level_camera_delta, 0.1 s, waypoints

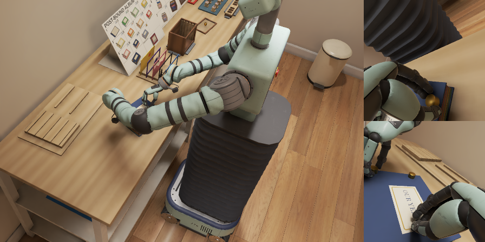R -13 1284 1155, -11 91 -39, -99 -15 -6, 2, tips 13 32 104, 20 46 106, 5 47 105. L -61 1283 1021, 0 100 -1, -98 0 -18, 21, tips 14 -23 104, 20 -56 105, 6 -57 105. Base. Camera 1322, 9 76 64, 99 -11 0

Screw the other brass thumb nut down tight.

R501510500501500498507t499500501i500500500m500510506 L499501500501428500500t500500500i500499500m500501500 B500500500
